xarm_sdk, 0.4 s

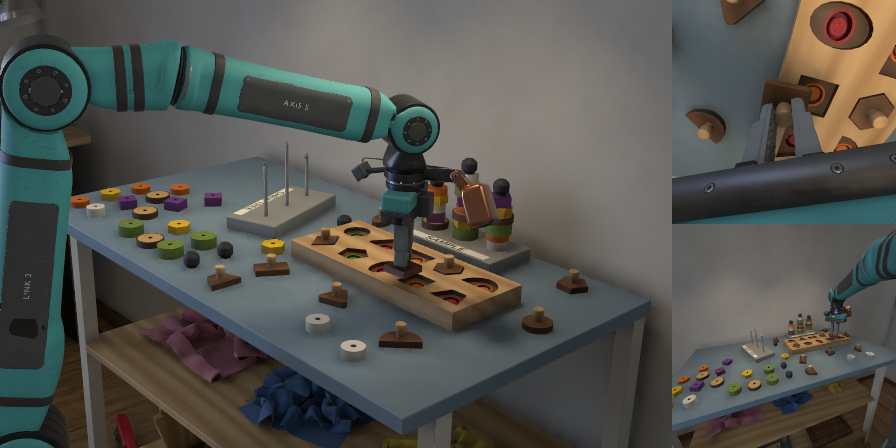R 688 -19 911, 0 -1 -100, 63 78 0, 17. Camera 119 -1398 1512, 29 89 -34, 95 -31 1
arm.set_servo_cartesian([687.7, -19.0, 911.1, -179.8, 0.2, 141.1])
arm.set_gripper_position(128)

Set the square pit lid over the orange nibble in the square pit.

arm.set_servo_cartesian([720.6, -2.7, 898.2, -179.9, -0.1, 138.8])
arm.set_gripper_position(81)
